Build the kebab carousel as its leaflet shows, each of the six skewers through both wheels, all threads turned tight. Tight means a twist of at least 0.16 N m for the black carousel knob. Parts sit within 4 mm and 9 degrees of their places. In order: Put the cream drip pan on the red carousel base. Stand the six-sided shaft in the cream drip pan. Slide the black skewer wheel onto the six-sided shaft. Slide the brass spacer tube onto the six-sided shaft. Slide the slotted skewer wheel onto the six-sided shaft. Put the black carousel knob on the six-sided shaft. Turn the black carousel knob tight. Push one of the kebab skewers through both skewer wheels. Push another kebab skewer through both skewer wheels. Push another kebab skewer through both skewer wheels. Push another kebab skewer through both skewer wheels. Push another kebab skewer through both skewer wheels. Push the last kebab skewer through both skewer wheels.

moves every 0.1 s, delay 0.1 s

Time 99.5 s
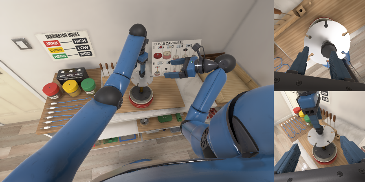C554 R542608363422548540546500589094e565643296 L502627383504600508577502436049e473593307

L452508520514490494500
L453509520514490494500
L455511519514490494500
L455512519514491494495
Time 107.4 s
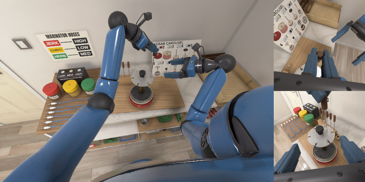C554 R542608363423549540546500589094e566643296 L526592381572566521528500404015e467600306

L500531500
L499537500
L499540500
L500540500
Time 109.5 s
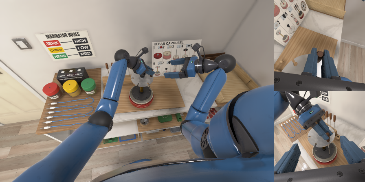C554 R542608363423549540546500589094e566643296 L526632381572566521528499404015e463618295

L500505500
hold
hold
hold
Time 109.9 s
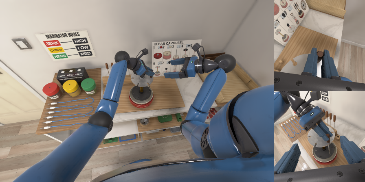C554 R542608363423549540546500589094e566643296 L526634381572566521528499404015e463619295

L500500500500500500517
hold
hold
hold
hold
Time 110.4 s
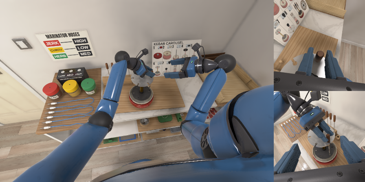C554 R542608363423549540546500589094e566643296 L526634381572566521528499404033e463618295

hold
hold
hold
L497489499
L493479499
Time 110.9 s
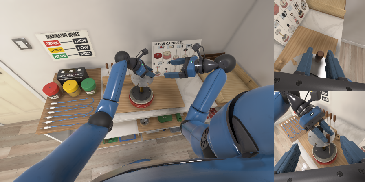C554 R542608363423549540546500589094e566643296 L526634381572566521528499404032e463618295

L485479503500496500500
L476485509500491500500
L466490513500487500500
L458492515500484500500
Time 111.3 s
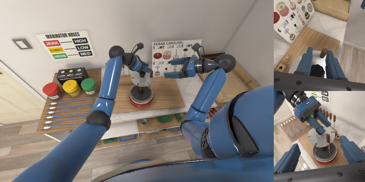C554 R542608363422549540546500589094e566643296 L518626384570566528537499407032e461618296

L455495516500483500500
L454498517500483501500
L455503518500482501500
L456509519500482500500
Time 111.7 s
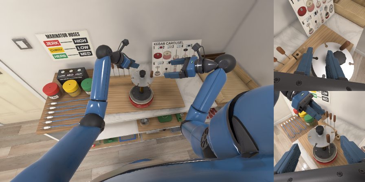C554 R542608363423549540546500589094e566643296 L501624390562566542557500418032e454621295

L456514519500483500500
L455515519500483500500
L455516519500482500500
L455516519500482501500
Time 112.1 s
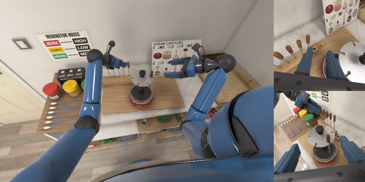C554 R542608363423549540546500589094e566643296 L478630400547566559579499438032e448624293

L455516518500483501500
L456515518500483500500
L456515518500483500500
L458514517501483501500
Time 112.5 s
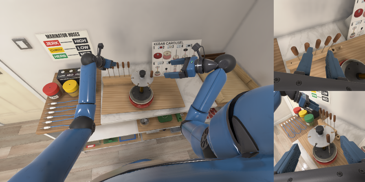C554 R542608363423549540546500589094e566643296 L459638409530567568592499461032e444624293

L466512513501486501500
L477508508500491501500
L488503504
L497500501500498500500
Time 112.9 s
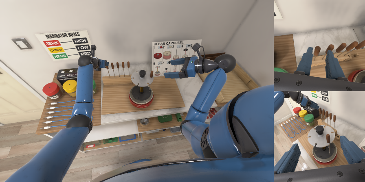C554 R542608363423549540546500589094e566643296 L446642414517567573597500477032e441623294

hold
hold
L501505504
L502511509500501500496
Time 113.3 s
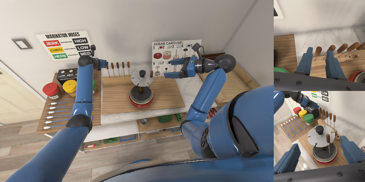C554 R542608363423549540546500589094e566643296 L445643414516567573598500478032e440623294

L503515511
L503517512501500500493
L502514511
L501510508
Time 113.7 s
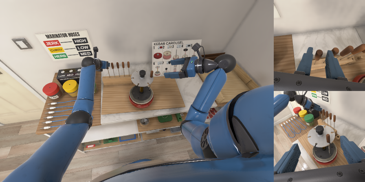C554 R542608363423549540546500589094e566643296 L447650419517566573598500478026e441619297

L501505503
hold
L500500499
L500500500500500500482
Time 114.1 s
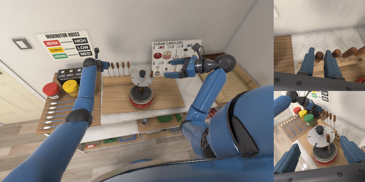C554 R542608363423549540546500589094e566643296 L447652421517566573598500478025e441617298

hold
hold
hold
hold
hold
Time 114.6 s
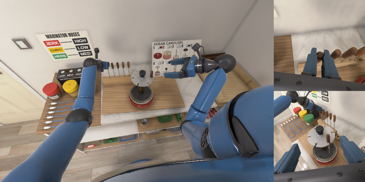C554 R542608363423549540546500589094e566643296 L447652421517566573598500478016e441617298

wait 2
L500488499
L500476499
L500468500
L500465500
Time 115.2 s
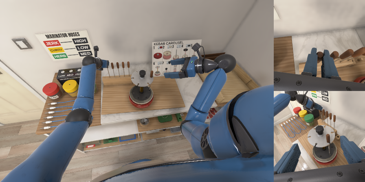C554 R542608363423549540546500589094e566643296 L447647421517566573598500478016e441617298

L500463500
L500461500
L503457498499501500500
L508453494500502500500
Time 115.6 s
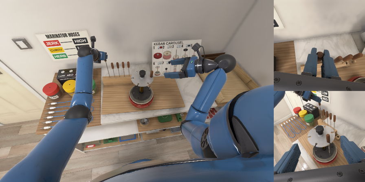C554 R542608363423549540546500589094e566643296 L447633421517566573598500478016e441614301

L517456484500505500500
L526463475500508500500
L531467472500510500500
L533468471500510500500
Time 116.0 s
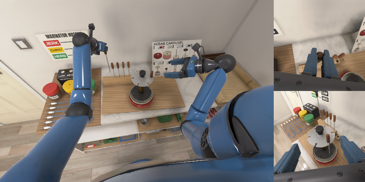C554 R542608363423549540546500589094e566643296 L454612414522566572596500471016e443612302

L534469470499510500500
L534471469499510500500
L535473469500510499500
L537476468500511499500
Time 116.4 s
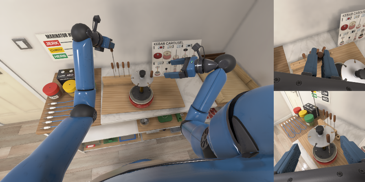C554 R542608363422549540546500589094e566643296 L466600403530566569591501459016e447613302

L538480467500511500500
L539482467500510500500
L542485468499510500500
L544488470499510500500
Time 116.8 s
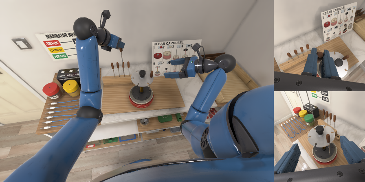C554 R542608363423549540546500589094e566643296 L484589387542566563583501444016e454613301

L547492473500511500500
L549496476500511499500
L550498480500510499500
L547501483500509500500
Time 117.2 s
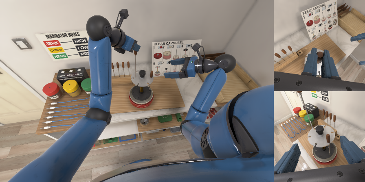C554 R542608363423549540546500589094e566643296 L504585375551566555573500432016e463613299

L534507488500506500500
L519512493500504500500
L507509496
hold
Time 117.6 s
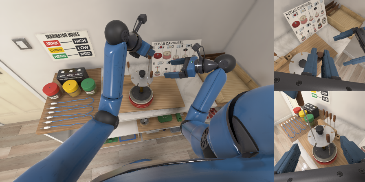C554 R542608363422549540546500589094e565643296 L519588369556566550566500425016e470614296

hold
hold
hold
L501501501
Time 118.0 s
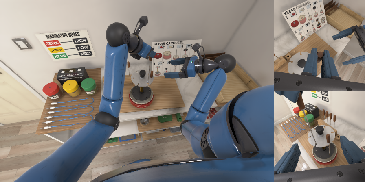C554 R542608363423549540546500589094e566643296 L520589368557566550566500425016e471615296

L500502501
L500504500499500499500
L499505500
L499505500500500500500
